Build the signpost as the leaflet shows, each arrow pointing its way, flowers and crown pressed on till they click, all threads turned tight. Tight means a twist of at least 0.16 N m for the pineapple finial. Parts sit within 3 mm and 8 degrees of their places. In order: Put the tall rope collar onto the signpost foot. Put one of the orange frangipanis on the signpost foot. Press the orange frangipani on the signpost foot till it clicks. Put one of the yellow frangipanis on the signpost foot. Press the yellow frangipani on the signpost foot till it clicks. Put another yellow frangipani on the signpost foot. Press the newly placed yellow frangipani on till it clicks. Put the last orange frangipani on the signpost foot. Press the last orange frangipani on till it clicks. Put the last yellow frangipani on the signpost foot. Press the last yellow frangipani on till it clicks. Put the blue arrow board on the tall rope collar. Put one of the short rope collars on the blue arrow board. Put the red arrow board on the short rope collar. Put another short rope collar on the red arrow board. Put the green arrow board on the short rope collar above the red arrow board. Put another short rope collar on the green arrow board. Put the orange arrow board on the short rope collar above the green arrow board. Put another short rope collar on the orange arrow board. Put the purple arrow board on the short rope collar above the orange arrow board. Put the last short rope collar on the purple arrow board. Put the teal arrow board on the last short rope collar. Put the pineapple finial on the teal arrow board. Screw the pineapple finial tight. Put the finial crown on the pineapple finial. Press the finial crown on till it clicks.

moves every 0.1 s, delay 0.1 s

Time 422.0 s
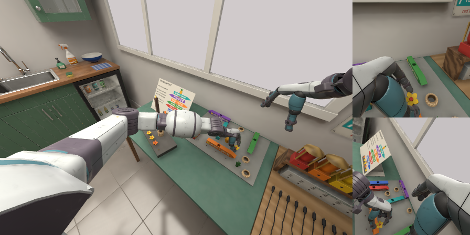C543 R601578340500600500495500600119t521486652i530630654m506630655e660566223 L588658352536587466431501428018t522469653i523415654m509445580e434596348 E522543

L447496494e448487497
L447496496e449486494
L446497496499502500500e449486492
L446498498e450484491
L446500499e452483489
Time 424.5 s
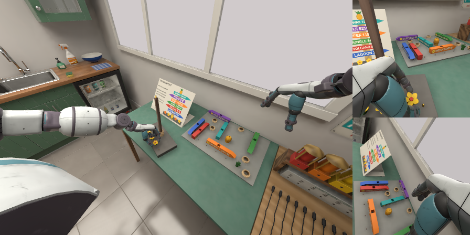C543 R601578340500600500495500600119t521486652i530630654m506630655e660566223 L463666367535587464427500431019t522469653i523415654m509444579e349562309 E522543

hold
L505501495
L509503490499501501500
L512505486e503499505
L513506486
L509508490
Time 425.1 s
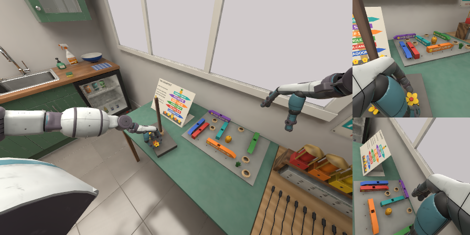C543 R601578340500600500495500600119t521486652i530630654m506630655e660566223 L467667362533587463427499432019t522469653i523415654m509444579e350562310 E522543

L503510495
L500510498
L500508500
L500505500
L500502500
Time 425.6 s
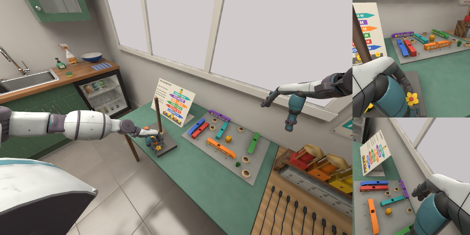C543 R601578340500600500495500600119t521486652i530630654m506630655e660566223 L469671360533587463427499432019t522468653i523415654m509444579e351564311 E522543

L500500500
hold
Lt501490498i501510498
L500501500t500497500i500503500
L500502500t500501500i500499500
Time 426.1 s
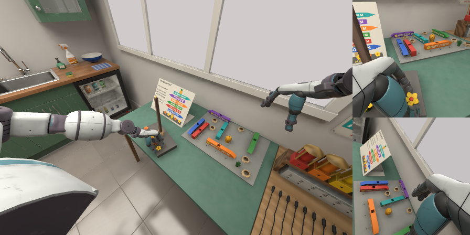C543 R601578340500600500495500600119t521486652i530630654m506630655e660566223 L469672360533587463427499432019t522468653i523415654m509444579e351564311 E522543

L500502500
Lt500501500
Lt500501500i500499500
L500499500t500503500i499497500
L500498500t500507500i499494500m500501504
